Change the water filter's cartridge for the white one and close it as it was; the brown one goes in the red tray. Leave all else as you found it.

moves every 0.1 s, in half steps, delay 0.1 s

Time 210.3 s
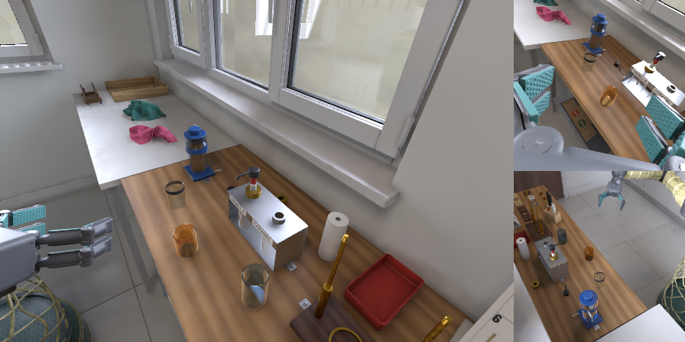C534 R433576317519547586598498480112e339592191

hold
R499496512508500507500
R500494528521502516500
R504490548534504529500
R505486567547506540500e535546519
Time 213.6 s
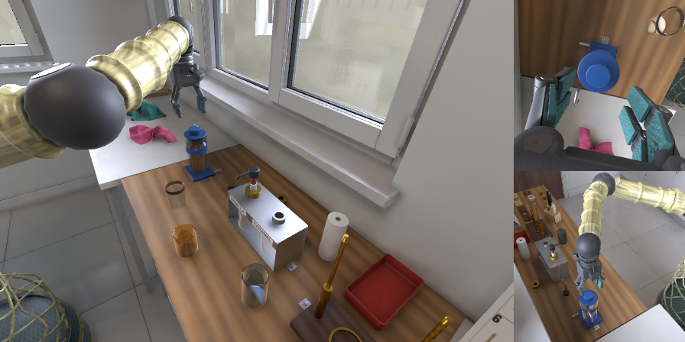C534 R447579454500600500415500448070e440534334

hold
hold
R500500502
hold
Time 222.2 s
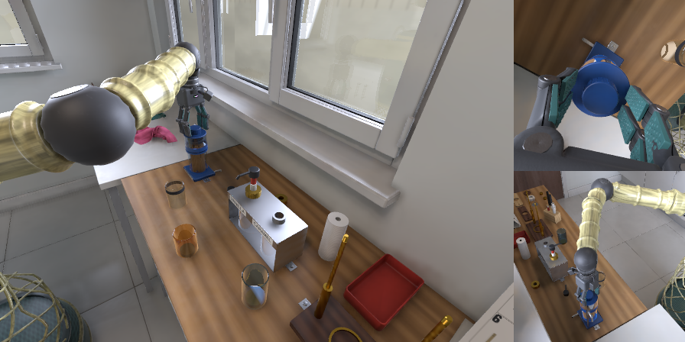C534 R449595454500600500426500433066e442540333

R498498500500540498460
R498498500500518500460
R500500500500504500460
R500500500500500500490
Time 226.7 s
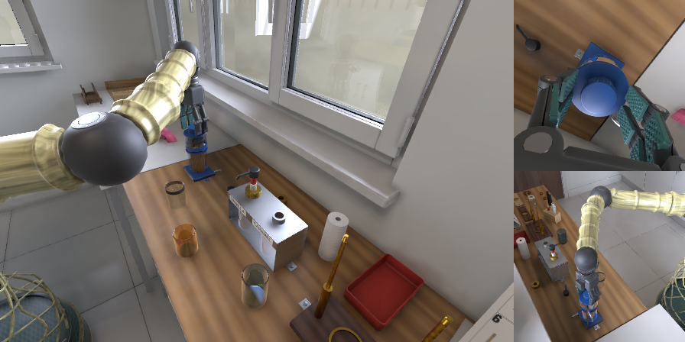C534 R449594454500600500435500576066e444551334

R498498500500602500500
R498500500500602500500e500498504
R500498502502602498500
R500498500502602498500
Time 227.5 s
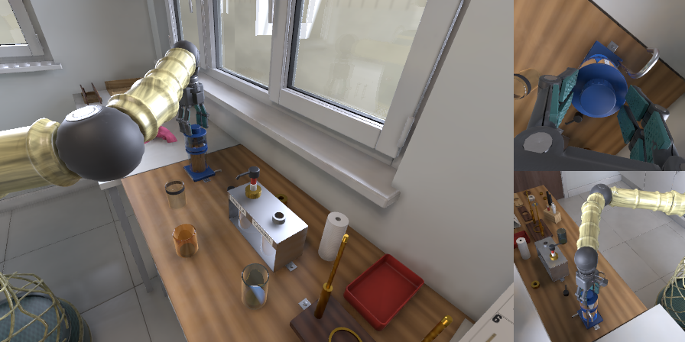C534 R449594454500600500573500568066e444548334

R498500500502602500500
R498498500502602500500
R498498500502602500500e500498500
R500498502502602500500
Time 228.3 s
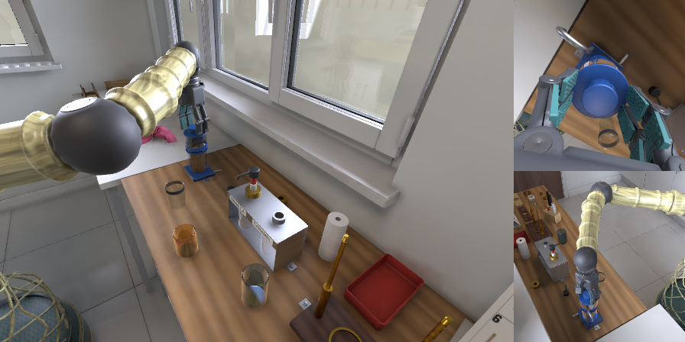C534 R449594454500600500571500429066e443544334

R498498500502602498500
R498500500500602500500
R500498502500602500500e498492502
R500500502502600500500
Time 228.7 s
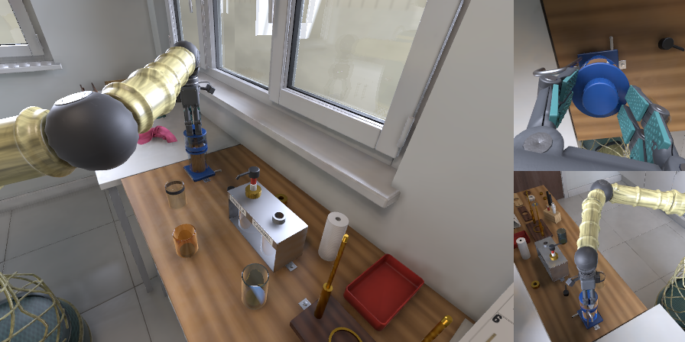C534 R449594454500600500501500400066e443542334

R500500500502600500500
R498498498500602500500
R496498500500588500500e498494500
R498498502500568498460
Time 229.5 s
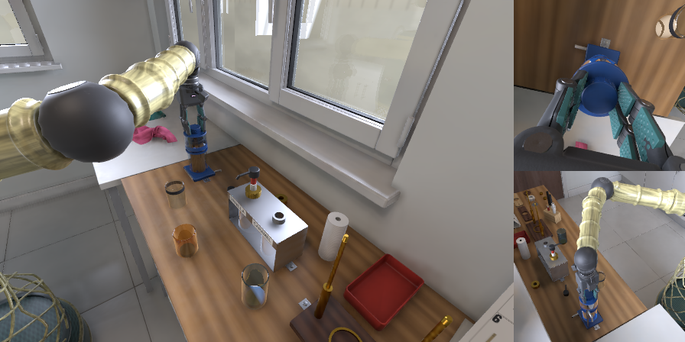C534 R449594454500600500415500448041e442539334

R500500500500500500490
R500500500500500498490
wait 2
R500500500500478500500
R500498500500452500500
R500498500500426500500
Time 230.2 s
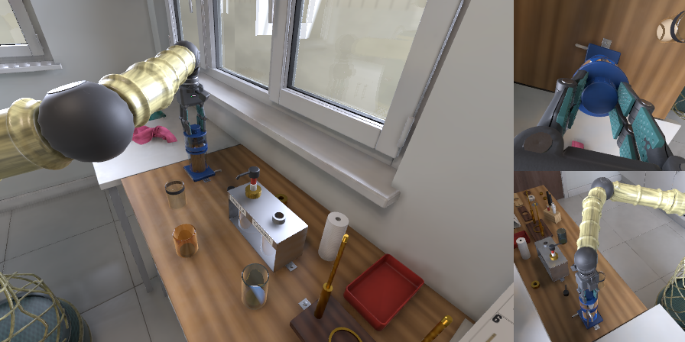C534 R449594454500600500425500434041e442540333

R500498500500408500500e504514498
R500498502500400500500
R500498502500398500500
R502498502498396500500e502512502
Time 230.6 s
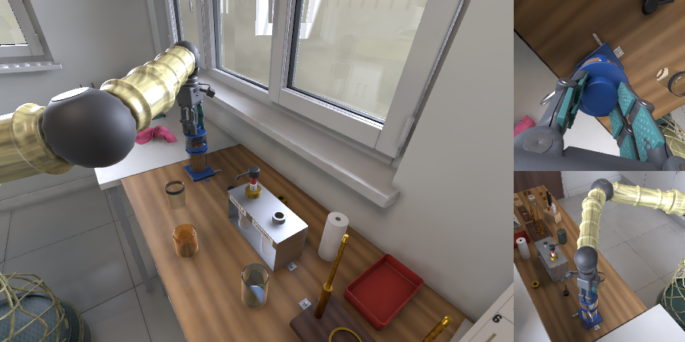C534 R449594454500600500487500401041e443542333

R502498502498396500500
R502498504498396500500
R502498504498398498500
R500498504500398498500e502510502
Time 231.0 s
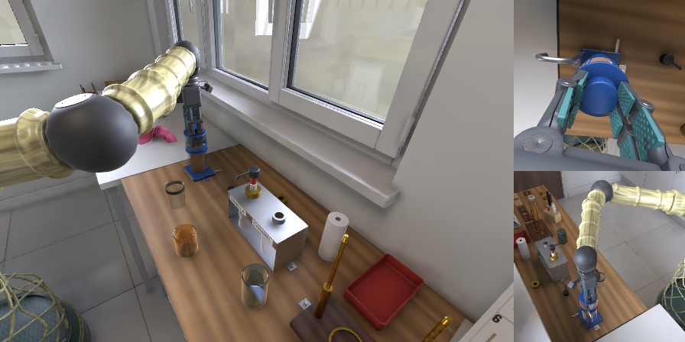C534 R449594453499600500559501419041e443544333

R500498504500396498500
R500498504498396498500
R500498506498396498500e502510506
R500498506500398498500
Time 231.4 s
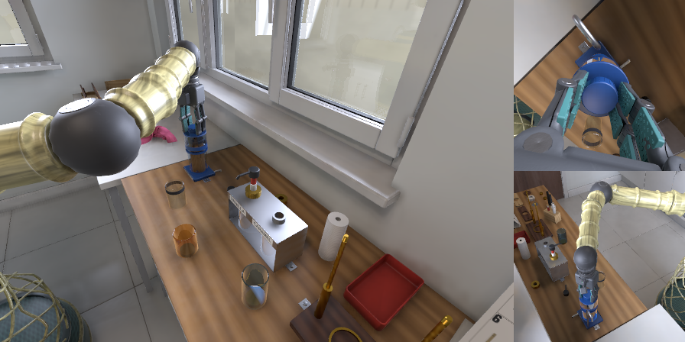C534 R449594453499600499599501484041e443546333

R498498506500398498500
R498498506500398500500
R498498506500396500500e502512502
R498498506500396500500
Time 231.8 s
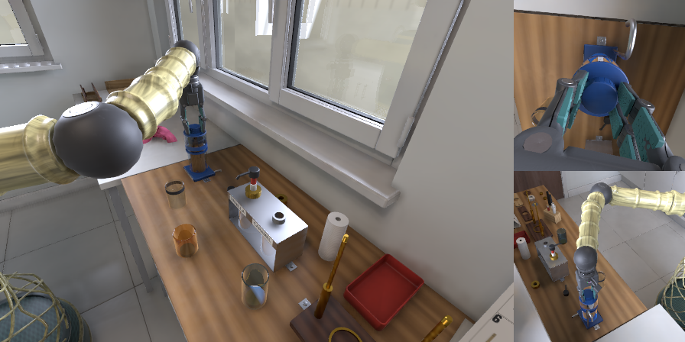C534 R449594453500600499583500556041e444548334

R498498506500396500500
R496498506500396500500
R496498506500398502500e502514506
R496498504498398502500
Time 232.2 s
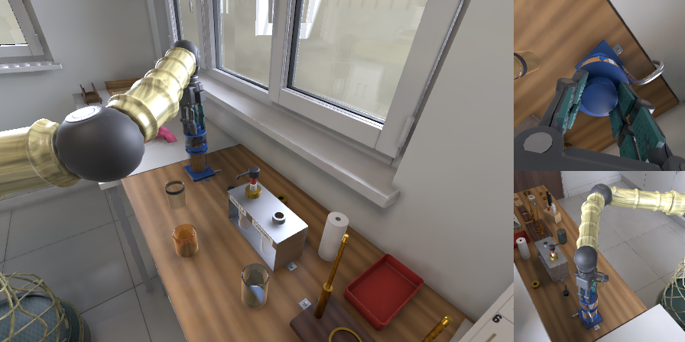C534 R449594453500600500520500598041e444550334

R496498504498398500500
R496498504498396500500
R496498504498396500500e500506504
R496498504496398500500
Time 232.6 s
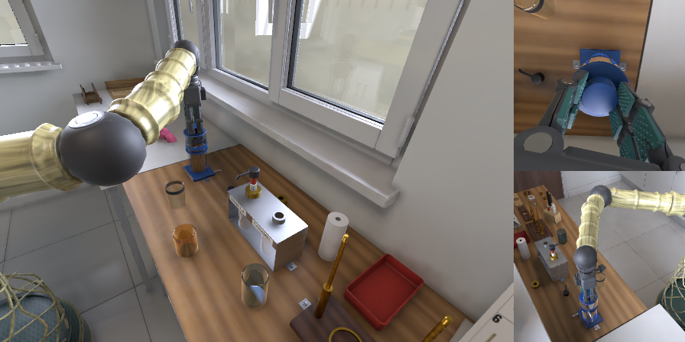C534 R449594454500600501447499585041e444551334

R496498504496412500500
R496498504498434498524
R496498502498460498500e502508506
R496498502498482498500
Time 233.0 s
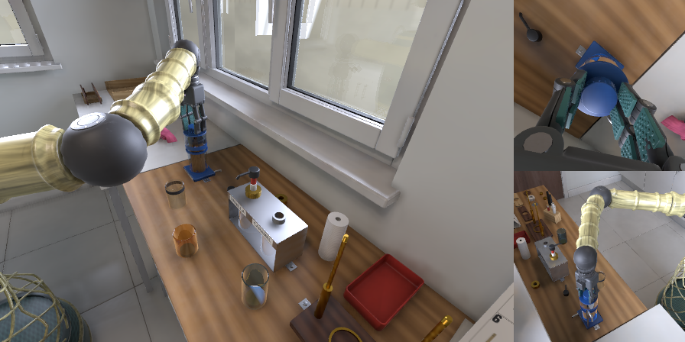C534 R449593454500600500413500549063e444552334

R498500502500512500500
R498500500500540500500
R498498500500568500500
R498498500502588498500
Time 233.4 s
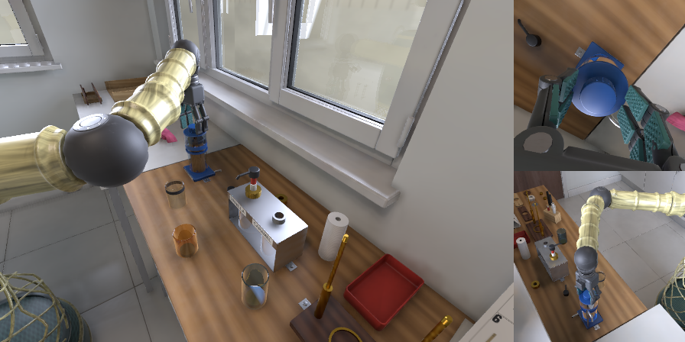C534 R449594454500600500429500570065e444551335

R500498500502598498500
R500500500502602500500e500500502
R498500500500602500500
R498500500500600500500
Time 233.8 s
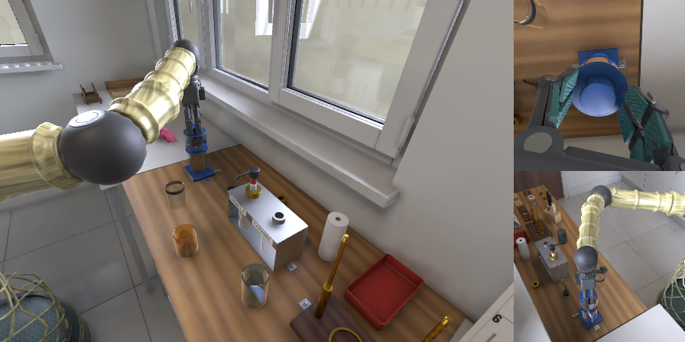C534 R449594454500600500496500600065e444550334

R498498500502602500500
R498498500502602500500
R500498500502602500500e500498502
R500500502502600500500
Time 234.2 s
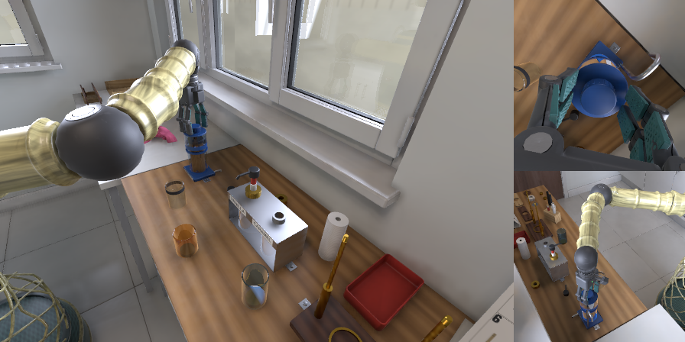C534 R449593454500600500567500574065e444548334

R498500500500600500500
R498498500500602500500
R498498500502602500500
R500500500502600498500e500498500
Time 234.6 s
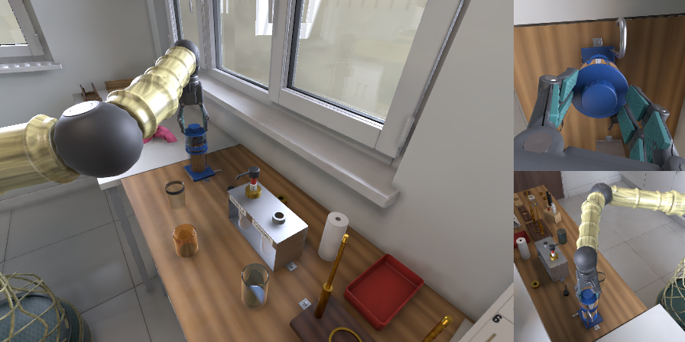C534 R449593454500600500600500508065e443546334

R500500500500602500500
R498500502500602500500
R498498502502602498500
R498498500502600498500
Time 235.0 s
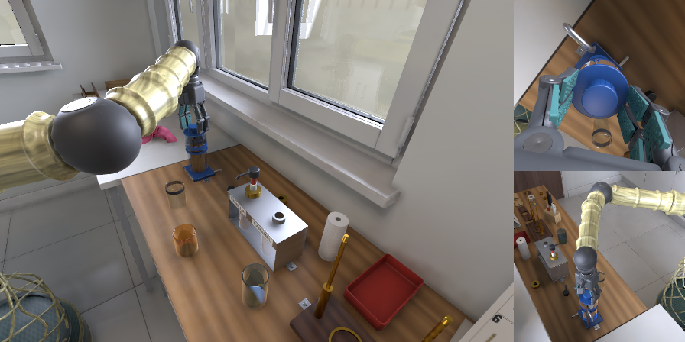C534 R449594454500600500577500436065e443545334

R498498498502602500500e498492496
R498500500502602500500
R500500500500600500500e500498502
R498496502500602500500
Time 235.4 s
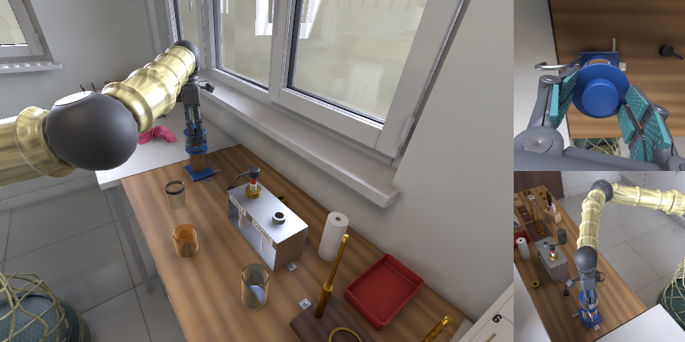C534 R449594454500600500511500401065e443543333

R498498502502602500500
R500500500502600500500
R500500498500600500500
R498498500500590500500e498492500
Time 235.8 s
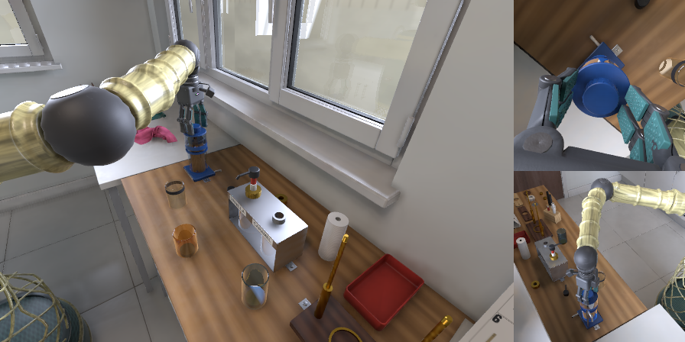C534 R449594454500600500439500420065e442540333

R498498500500570500460
R500498500500544500460
R500498500500520500460
R498500502500506498460
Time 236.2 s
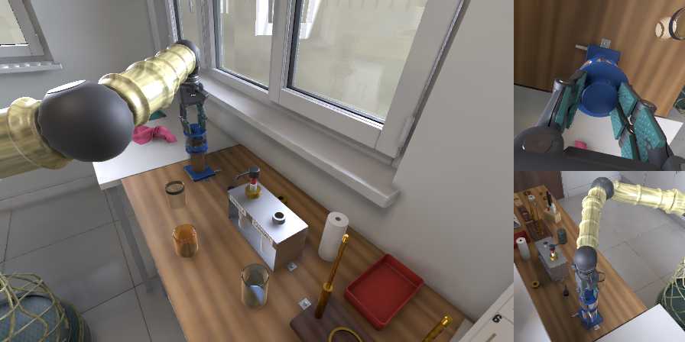C534 R449593454499600500415499447042e442539333

R500500502500502498490
R500500502500500500490
R500500502502498500490
hold
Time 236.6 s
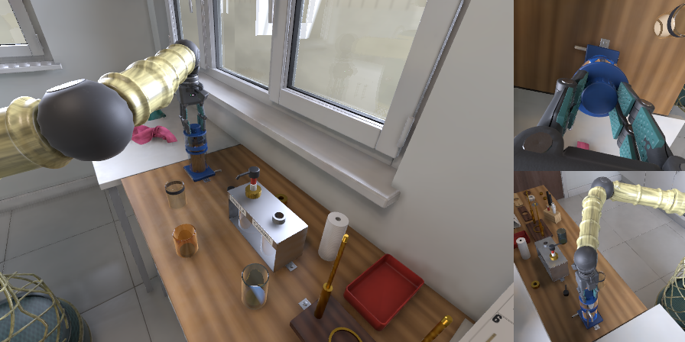C534 R449593454500600500415500448041e442539333

hold
R500500502500478498500
R500500502500452500500
R500500502500426500500e502510500
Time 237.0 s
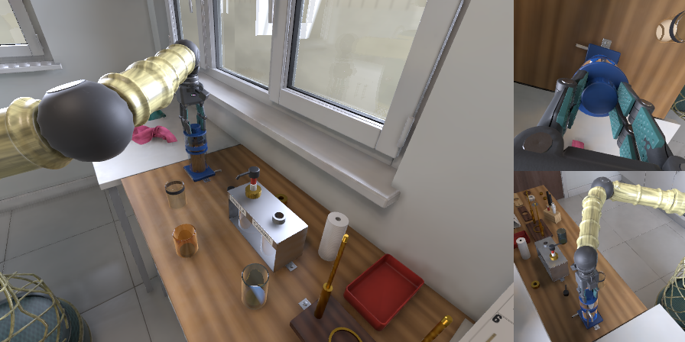C534 R449593454500600500424500435041e442539333

R500500502500406500500
R500500502500396500500e504516502
R500500502498394500500
R500498502498394500500
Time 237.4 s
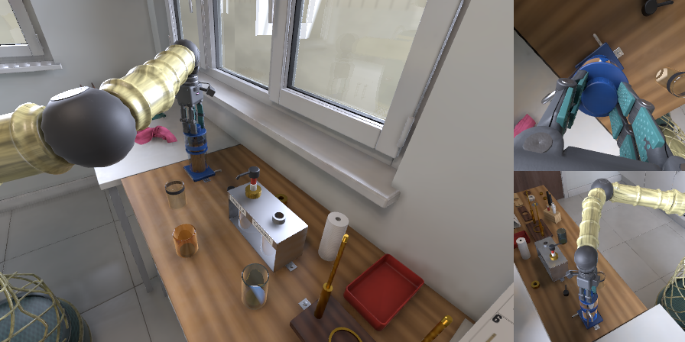C534 R449593454500600500487500401041e443542333

R500498502498394500500
R500498504498394500500e502512504
R500498504498392500500
R500498504498394498500
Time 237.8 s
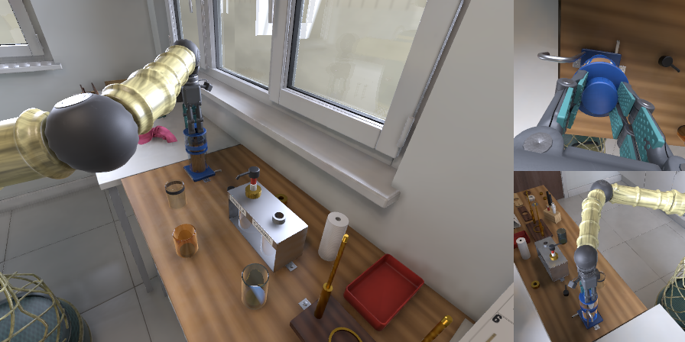C534 R449593453499600500561501421041e443544333

R500498504498394498500e502510506
R500498504498394498500
R500500504498394498500
R498500504500392498500
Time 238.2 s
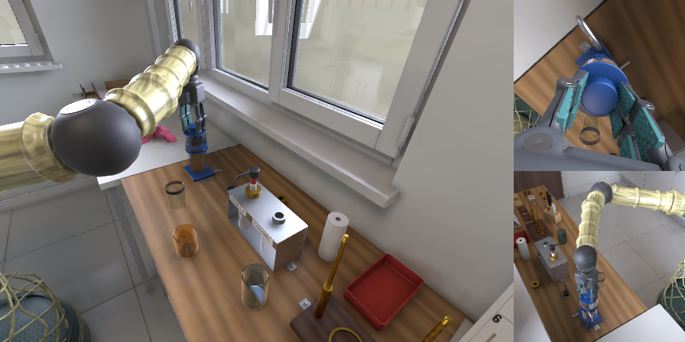C534 R449593453499600500599501488041e443546333

R498500506500392498500e502512504
R498500506500394498500
R498500506500394498500
R498498504500394500500e502510502
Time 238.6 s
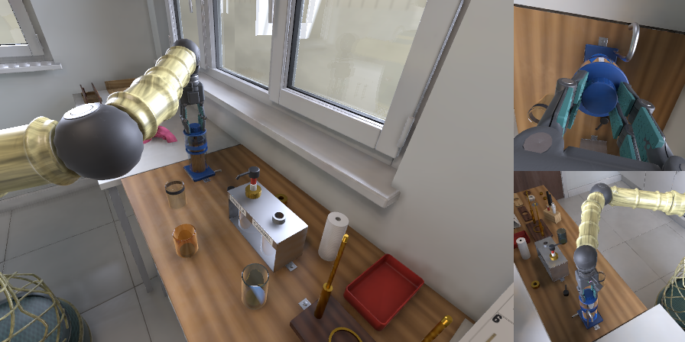C534 R449593453500600500579500562041e444547334

R498498504500394500500
R498498504500394500500
R498500504500396500500
R498498504500414500500e502512504
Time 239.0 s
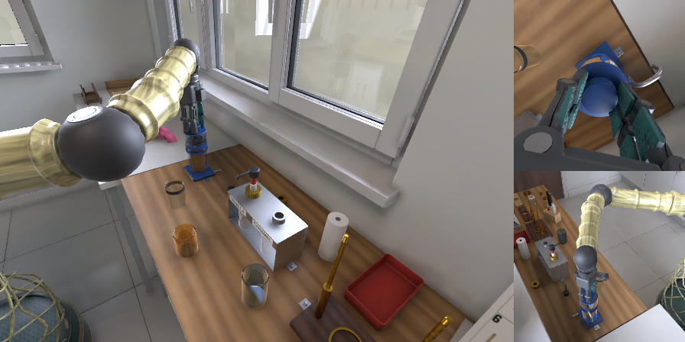C534 R449593454500600500512500599041e444549334

R498498502500440500500
R498494502500466500500
R498492502
hold
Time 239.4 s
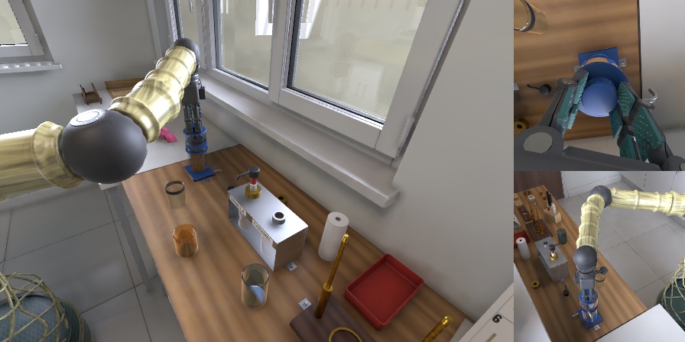C534 R449592454500600499484501599041e444550335

hold
R498498500
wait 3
R498498500
R498496498
hold
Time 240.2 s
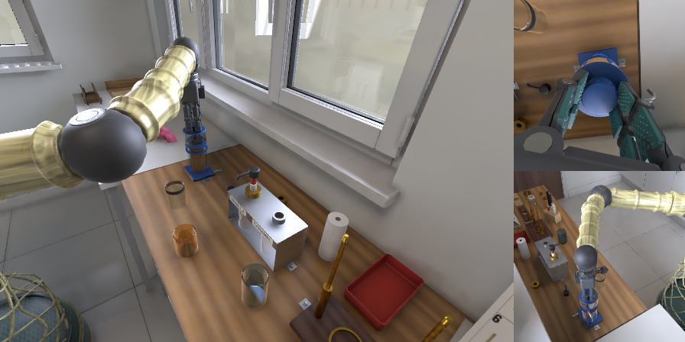C534 R449592454500600500484500599041e444550334

hold
hold
R498474500500504500500
R496446500500512500500
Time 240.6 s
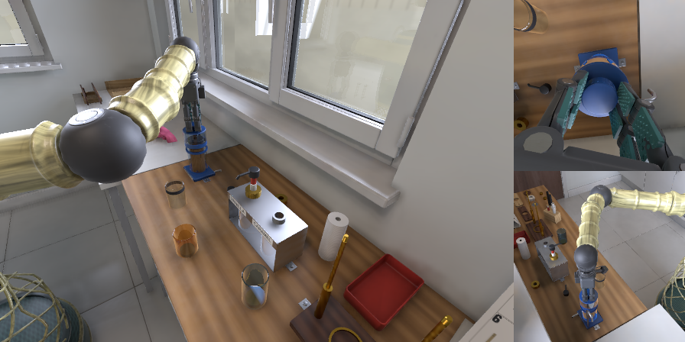C534 R449590453500600499485501599041e444549334

R488424495502532500500
R477424488500552500500
R458448475500560498500
R435484461500560500500
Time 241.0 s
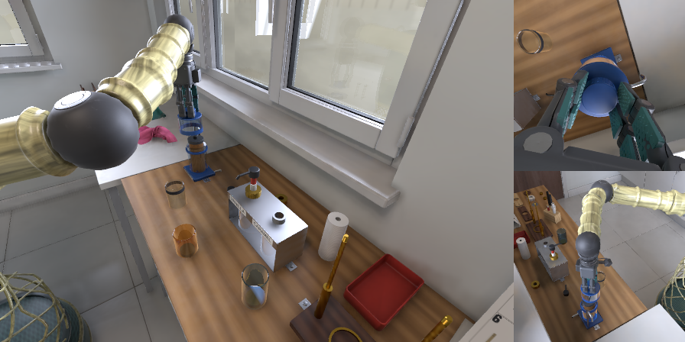C534 R444576451500600500518500598041e443542332

R419516450500566500500e498472446
R414536445500574502500e492456439
R416550450502576502500e496474448
R425564456502574502500
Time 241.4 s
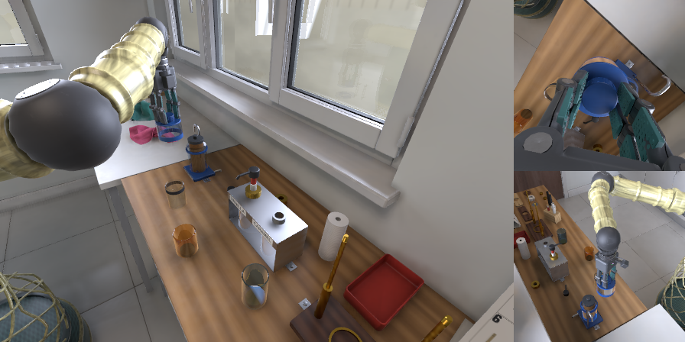C534 R426582440501600500566499575041e442536321

R443580464500574502500
R458592473500574502500
R473602484500574502500
R484610493502578502500e508536499
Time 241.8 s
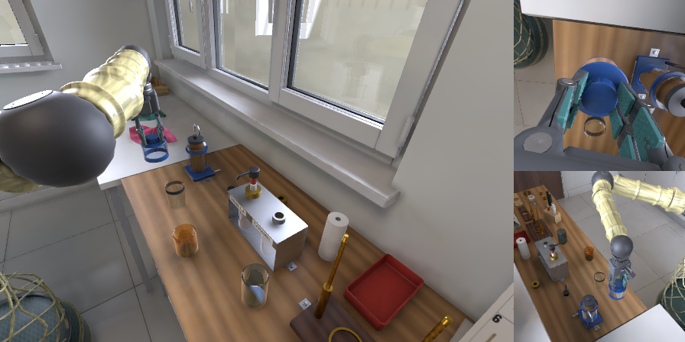C534 R416601434500600500596500529041e443539317

R494604498502572500500e508536505
R498588498502560500500e506530504
R498558498500540500500
R498534500500520500500
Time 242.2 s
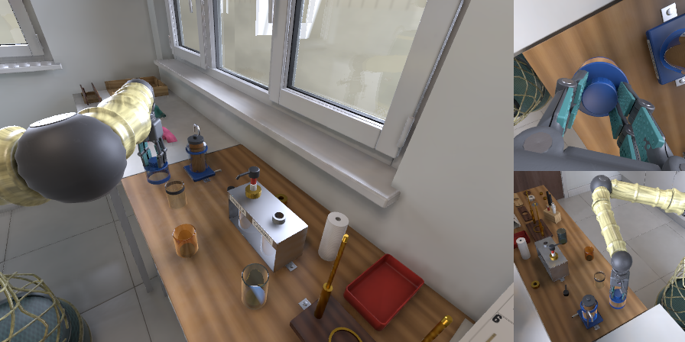C534 R416621434500600500599500484041e444546318

R498520500
R498514500
R500506500
hold
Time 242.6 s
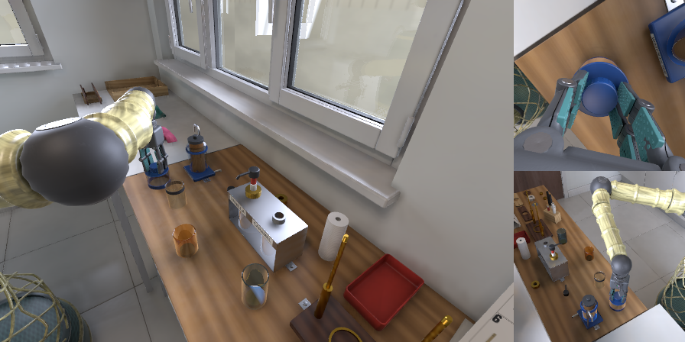C534 R416624434500600500598500482041e444547318

hold
R500500500500500500528
hold
hold
hold
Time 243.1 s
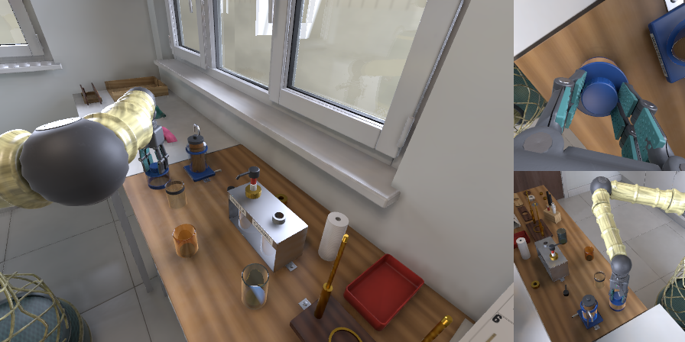C534 R416624434500600500598500481066e444547318

hold
hold
hold
R498476500
R498448502
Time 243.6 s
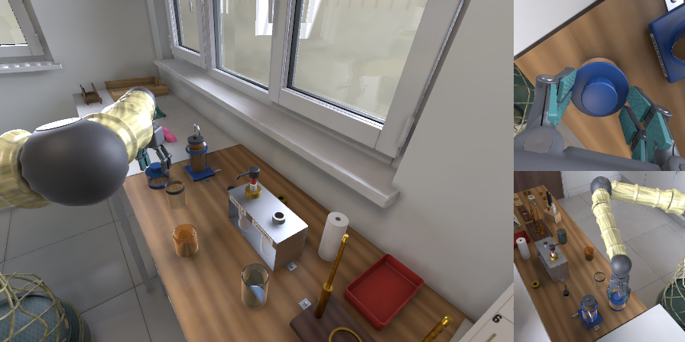C534 R416622434500600500598500482069e444546318

R502418502
R508402507502504498512e495472490
R525400516510510497500
R544410525517516493500
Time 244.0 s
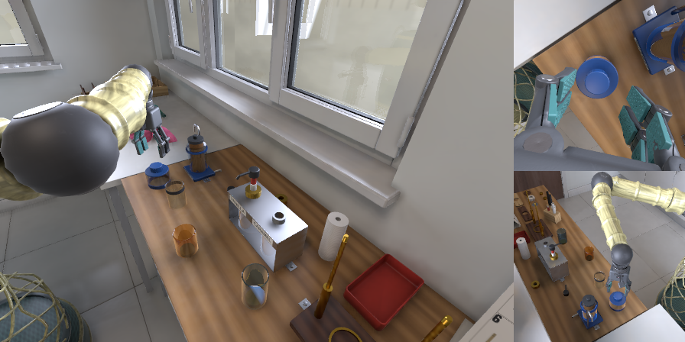C534 R418603435501600504598500478080e443540315

R567428539523522490500
R582450550529528488500
R588474553533530488500
R587488549533530488500
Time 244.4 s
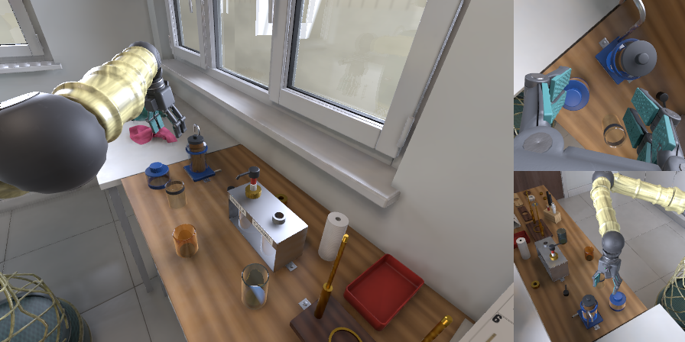C534 R435591445511597522591499459081e442538312

R571496539527526488500
R548498530519518491500e504516496
R525498516510508495500e502510498
Re500504496
